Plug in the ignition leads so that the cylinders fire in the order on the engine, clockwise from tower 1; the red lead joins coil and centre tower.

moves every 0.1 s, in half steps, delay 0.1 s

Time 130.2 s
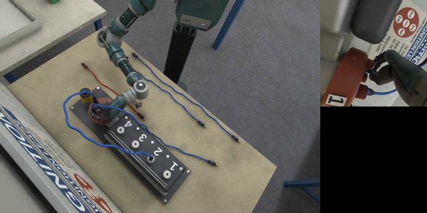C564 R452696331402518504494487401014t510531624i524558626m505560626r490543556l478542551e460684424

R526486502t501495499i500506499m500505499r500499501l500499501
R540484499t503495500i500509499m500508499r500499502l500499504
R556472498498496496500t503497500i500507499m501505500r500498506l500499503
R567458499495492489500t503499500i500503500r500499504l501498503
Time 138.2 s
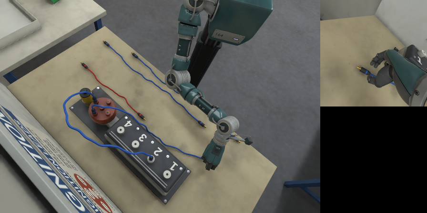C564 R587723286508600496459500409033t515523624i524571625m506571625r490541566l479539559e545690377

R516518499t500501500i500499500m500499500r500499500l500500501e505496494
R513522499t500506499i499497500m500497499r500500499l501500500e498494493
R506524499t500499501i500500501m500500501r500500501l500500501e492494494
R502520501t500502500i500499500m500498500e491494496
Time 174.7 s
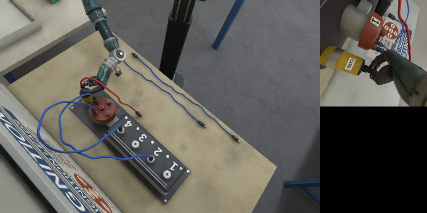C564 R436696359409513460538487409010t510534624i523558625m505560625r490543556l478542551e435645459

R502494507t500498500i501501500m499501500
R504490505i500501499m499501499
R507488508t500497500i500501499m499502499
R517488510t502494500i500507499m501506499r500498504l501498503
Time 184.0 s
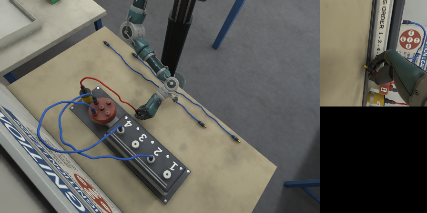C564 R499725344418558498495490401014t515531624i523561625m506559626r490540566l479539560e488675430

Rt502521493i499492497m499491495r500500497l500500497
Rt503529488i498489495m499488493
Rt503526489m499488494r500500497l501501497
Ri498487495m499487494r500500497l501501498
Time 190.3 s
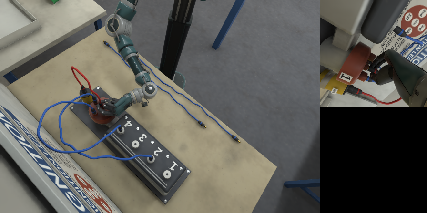C564 R457696339403514521479497402008t510536623i521560625m505558625r489543556l478542551e473662422

hold
R505510506
hold
Rt511530486i499482492m499482490
hold
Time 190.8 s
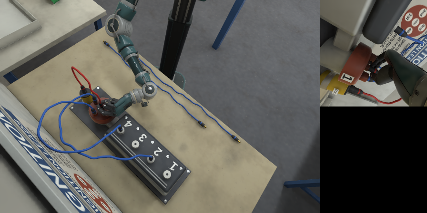C564 R457697339403514521479497402008t511536623i521560625m506558625r489543556l478542551e473663422

hold
R503500502t506516495i500491497m498491496
R506498505t499500500i499500500m499500500
R506496505t499499500i499501500m499501500
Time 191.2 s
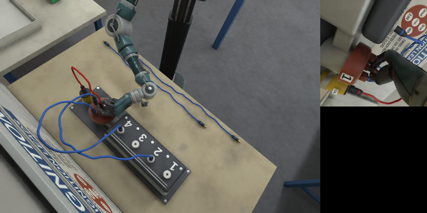C564 R457696339403514521479498402009t512535623i522560625m507558626r489543556l478542551e473662422

R506492505t499499500i499501500m500501500
R508486503t500498499i500501499m500501499
R514486501t500497500i500502500m500502499
R527484497t501494501i501505500m499506499r500499504l501498503
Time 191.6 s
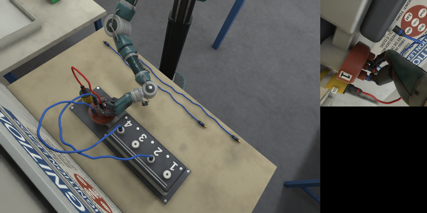C564 R458695340403514521479498402015t511534623i521564625m507562626r489543556l478542551e472662422

R542482493498498499500t503495501i502506500m499506498l500499503
R559470491499490494500t503496501i502504500r500498507l500499503
R567458489498480489500t502497501i501500500m500501500r500499504l501497504
R569442493499468482500i501498500l501498504
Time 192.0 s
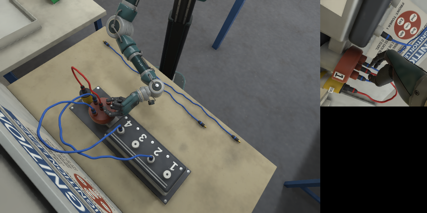C564 R467691338403517516483498401026t514528624i523569625m506569624r490541561l478541554e475662421

R563436502499458477500t501499500r501499503l500500503
R556440521500452473500l500501503e433484538
R549452545503450472500t501499500r500500502l501500502e424482553
R537472569506450472500r500501502e415482572
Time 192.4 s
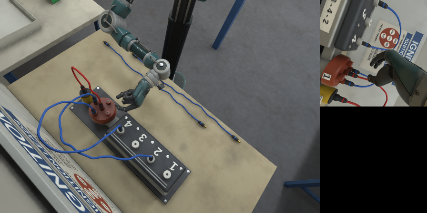C564 R480679338407533487513498401026t515527624i524567625m506568625r490540565l478539559e466660425

R525492585507452473500i500501500e412478590
R514506592512452474500e409466602
R510514591513452475500e408448606
R506518591515450476500
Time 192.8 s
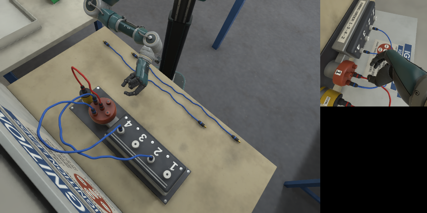C564 R485678354424551460546499411027t515526624i524568625m506568625r490541566l479539559e448656442

R506518591518450476500t500499500m500501500
R504518590521452478500
R504518590523452479500i500501500
R505520588524450480500
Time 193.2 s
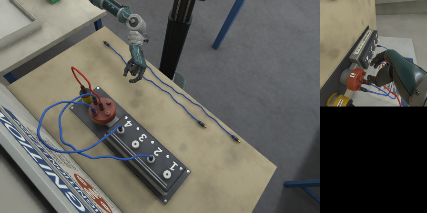C564 R487682371450567445573499432029t515525624i524568625m506569625r490541566l479539559e432640463

R504520587525450483500
R503516577524456488500
R501514567523462489500
R502512558521466491500t500499500m500501500
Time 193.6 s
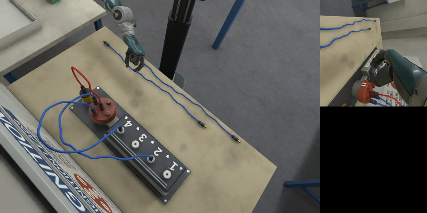C564 R489686387475580445591500459029t515525624i524569625m506569625r490541566l479539559e425620476

R500512554519468491500
R501512553516470495500
R503514554518470496500
R507516565524464498500
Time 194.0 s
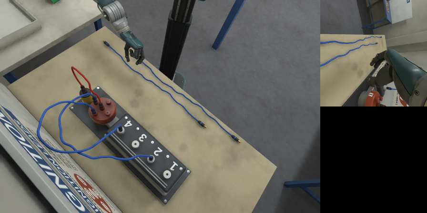C564 R489689399491587452598499480030t515524624i524569625m506570625r490541566l479539559e424611481

R509516573528456498500i500501500
R511516580528450498500
R510518581529450501500t500499500m500501500
R510524581528450506500
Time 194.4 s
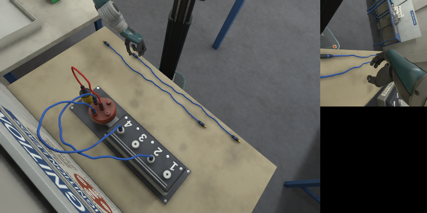C564 R491692414505595468599499511031t515524624i524570625m506570625r490541566l479539559e424609483

R509528579529450508500
R510538574529450511500e501534461
R511548567529450514500i500501500e502542447
R509562549525452516500
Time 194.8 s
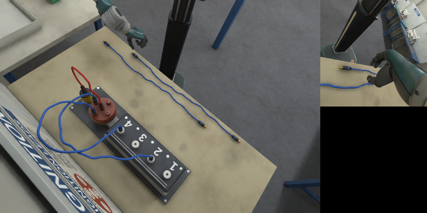C564 R493699431507599489590499544032t515523624i524570625m506571625r490541566l479539559e424614479

R508572530523456516500
R505574514518462516500
R505570504512470514500
R504556501507482510500
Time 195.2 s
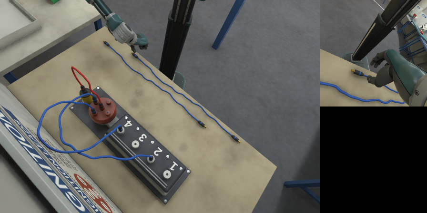C564 R493713436498600504573499568033t515523624i524571625m506571625r490541566l479539559e427626464

R503540502504492505500
R502520501
hold
hold
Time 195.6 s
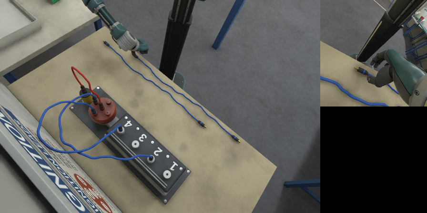C564 R493721437494600507569499573033t515523624i524571625m506571625r490541566l479539559e430633458

hold
R496504505500498500500i500499500m500499500
R491510509t500501500i500498500m500498500
R489516512499496502500t500504500r500500499
R489520512t500502500
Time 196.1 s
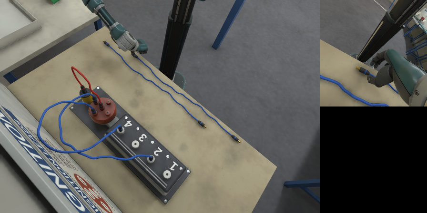C564 R492722437494600506568499573031t515524624i524570625m506569625r490541566l479539559e430633459

R491522509t500503500i500499500m500498500
R494524505t500499500m500499500
R498524503500498500500
R500522503t500499500m500501500
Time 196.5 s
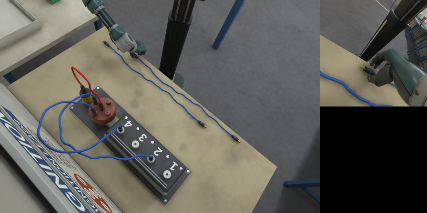C564 R490727439493600506567500574027t515526624i524569625m506568625r490540566l479539559e430634460

R503516502
R503510502
R502506501
hold
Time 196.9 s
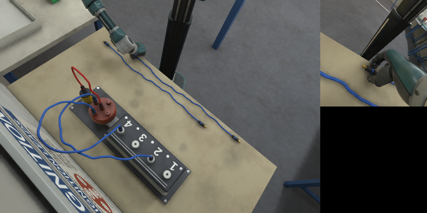C564 R490730439494600506567500575028t515525624i524569625m506568625r490540566l479539559e431636459

hold
Rt500503500i500498500m500499501
Rt500505500i500496500m500496501
Ri500495500
Rt500505500i500495500m500496500
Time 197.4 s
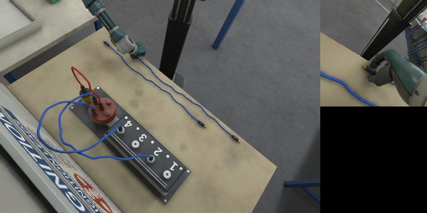C564 R490729439494600506566499575023t515529624i524566625m506566625r490540566l479539559e431636459

Rt500504500i500495500m500496500
Rt500504500i500495500m500496500
Rt500504500i500497500m500496501
R502504501t500499500i499500500m500496501
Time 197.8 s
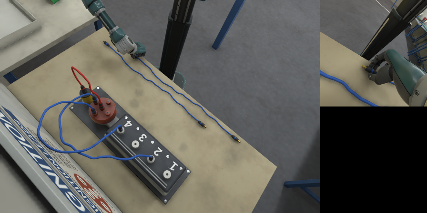C564 R490729439494600506567500575015t515532625i524561626m506562625r490540566l479539559e431636459

Rt500506499i499496499m500499500
Rt501517494i498491497m499495497r500500498l500500498
Rt503528489i498487495m499491495r500500497
Rt503529488i498486495m499489495l501500497
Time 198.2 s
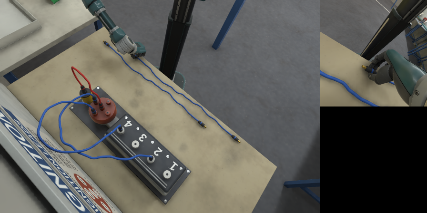C564 R490730439494600506567500575012t515533624i523560625m506560624r490540565l479539558e431636459

Rr500500497
Rr500500497l501501497
Ri497486494
Rr499500497l500500498
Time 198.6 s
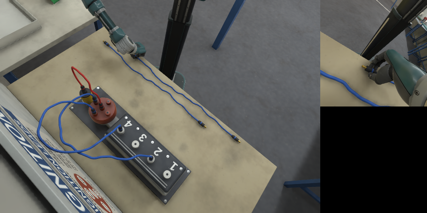C564 R490730439493600506567500575011t515534624i524559625m506560624r491540561l480540555e431636459

Rl500500498
Rr500501497l500500498
hold
Rr500501498l500501499
hold
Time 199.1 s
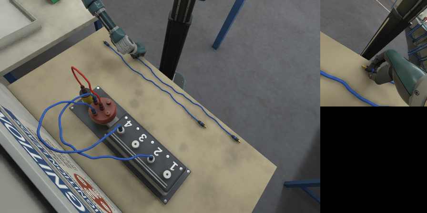C564 R490730439493600506567500575011t515534624i523560625m506560624r490541557l479540552e431636459

hold
R503484502498504499500i498486495r499501499l500501499
R502462504497508498500
R500438503491516496500
R500424500484524495500
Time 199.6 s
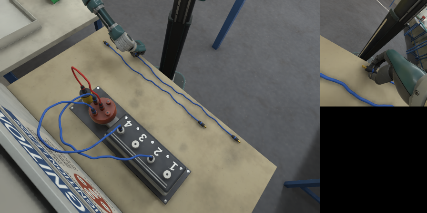C564 R490725439495600504569501572011t515534624i523560625m506560624r490542556l478542551e430634461

R500418490476536492500
R498418476469544492500
R495428456468546494500
R493440438466546495500
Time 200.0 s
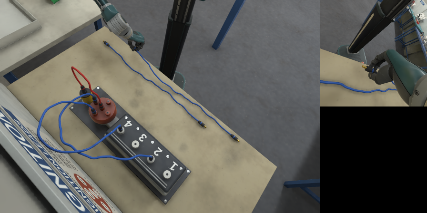C564 R489708435498599487586509551011t515534624i523560625m506560624r490542556l478542551e425619475

R491454424465548497500
R493462418466548500500
R492468415465548504500
R492472412464546506500
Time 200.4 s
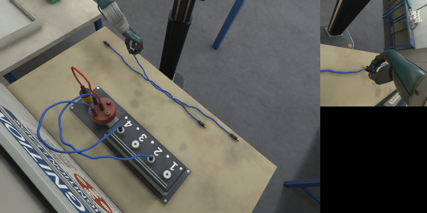C564 R487699418491593466597516517011t514534624i523559625m506560624r490542556l478542551e424610483

R495474412465546507500
R495476412467546508500
R496474408466546510500
R497474406466546512500e502546457
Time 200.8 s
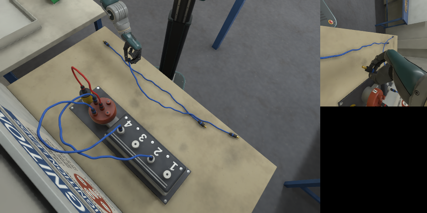C564 R484693400472583451596521481011t514534624i523559625m506560625r490542556l478542551e424612481

R496474403466548512500e507558443
R493472401465548514500
R493472401465550517500
R495474402467550518500m500488494r500501500
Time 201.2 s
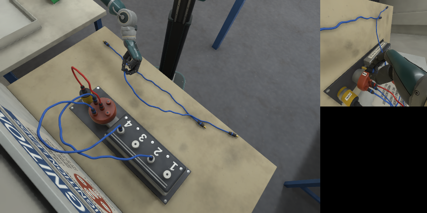C564 R481687380449567447582520447011t513534624i523559625m506561625r490542556l478542551e426624470

R495476402469550519500
R495476402471548523500
R495476402472548524500t507527488m499487494
R494474404472548524500e580562397
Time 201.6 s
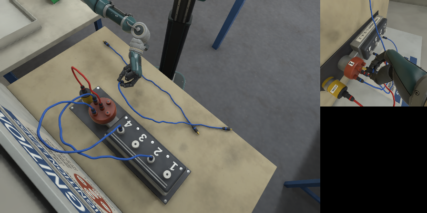C564 R479682360424548456557516419011t512534624i523558625m506561625r490543556l478542551e435642452

R494476404476550527500e585548396
R494478406476550530500e591536396
R489488410479548529500
R480500419482544529500
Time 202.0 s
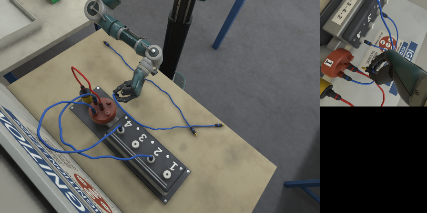C564 R476677341406527479524508403011t513534624i523558625m506561624r490543556l478542551e452652431

R470522446487538525500t508527488
R464540474490530520500
R468542494495518514500
R476534500497510508500
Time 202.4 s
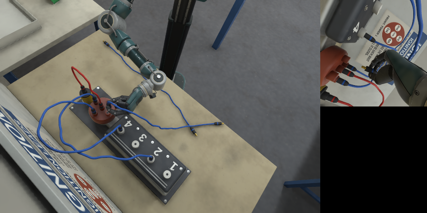C564 R469681332401511502499501400011t515534624i523559625m506560624r490543556l478542551e467656419

R489518502
Rt504527488i498485494m500490495
hold
hold
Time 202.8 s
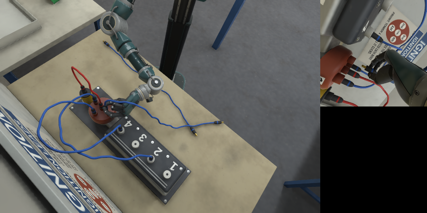C564 R466685332401509504496500400011t517534624i524560625m506559624r490543556l478542551e469657419

hold
hold
Rt502527489m499490496
hold
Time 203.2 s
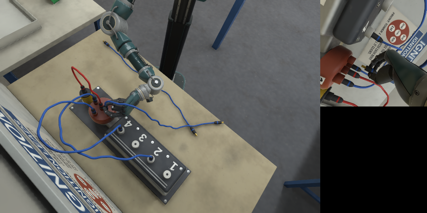C564 R466685332401509504496500400011t517534624i524560625m506559624r490543556l478542551e469657419

hold
hold
hold
hold
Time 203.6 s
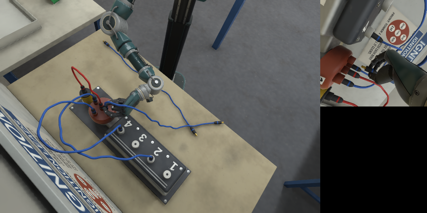C564 R466685332401509504496500400011t515534624i524559625m506560624r490543556l478542551e469657419

hold
hold
hold
hold
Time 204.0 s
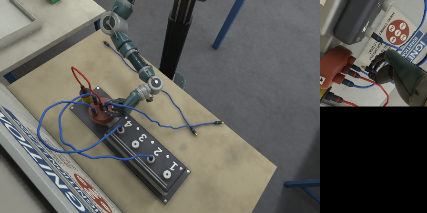C564 R466685332401509504496500400011t515534624i524559625m506560624r490543556l478542551e469657419

hold
hold
hold
hold
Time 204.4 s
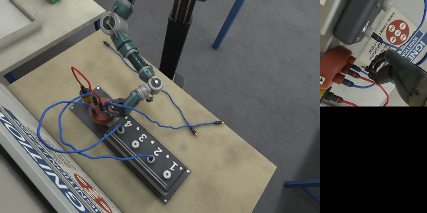C564 R466685332401509504496500400011t515534624i524559625m506560624r490543556l478542551e469657419

hold
hold
hold
hold
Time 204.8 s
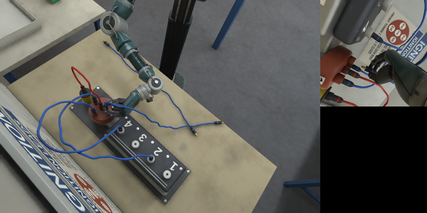C564 R466685332401509504496500400011t515534624i524559625m506560624r490543556l478542551e469657419

hold
hold
hold
hold
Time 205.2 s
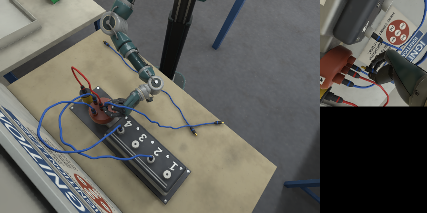C564 R466685332401509504496500400011t515534624i524559625m506560624r490543556l478542551e469657419

hold
hold
hold
hold
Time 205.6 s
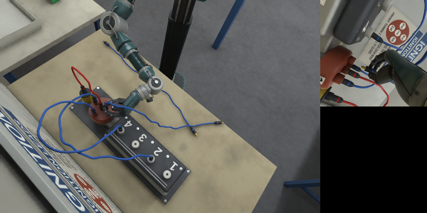C564 R466685332401509504496500400011t515534624i524559625m506560624r490543556l478542551e469657419

hold
hold
R502506501496500499500
R502512501494500498500
R503518502492500494500
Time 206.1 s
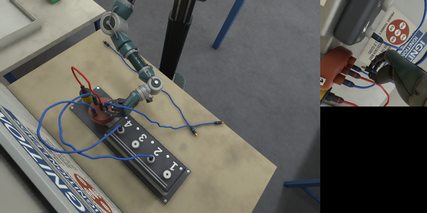C564 R466686332401510504496499400011t515534624i524559625m506560624r490543556l478542551e469657419

R503516502492500494500
R500514503492500494500
R500510503
R500506503497500498500
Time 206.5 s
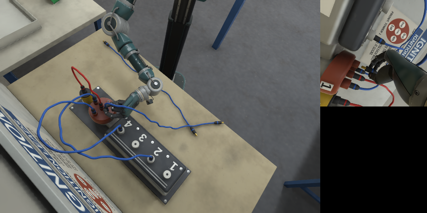C564 R466689332401514503496494400011t515534624i524559625m506560624r490543556l478542551e470659420

hold
hold
Rt505528488i497485494m500490496
hold
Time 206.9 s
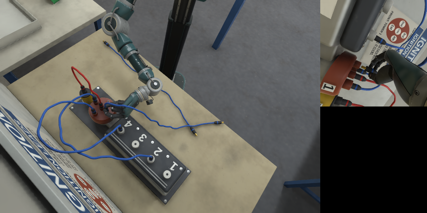C564 R466690332401515503496493400011t515534624i524559625m506560624r490543556l478542551e470659420

hold
hold
hold
hold
hold
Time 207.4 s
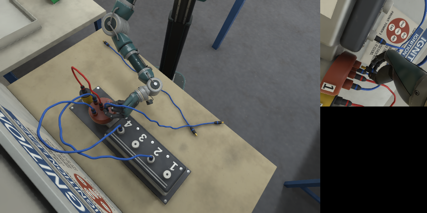C564 R466690332401515503496493400011t515534624i524559625m506560624r490543556l478542551e470659420

hold
hold
hold
hold
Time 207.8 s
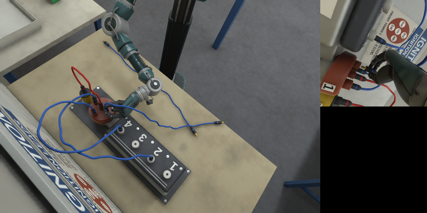C564 R466690332401515503496493400011t515534624i524559625m506560624r490543556l478542551e470659420

hold
hold
hold
R503504502499500502500
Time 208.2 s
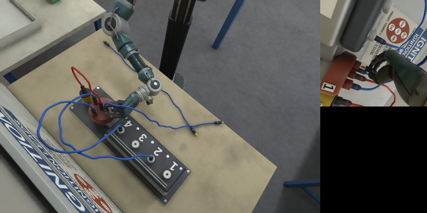C564 R466690332401515503496493400011t515534624i524559625m506560624r490543556l478542551e470659420

R504508501498500503500
R504510501498500503500
R502510501
hold
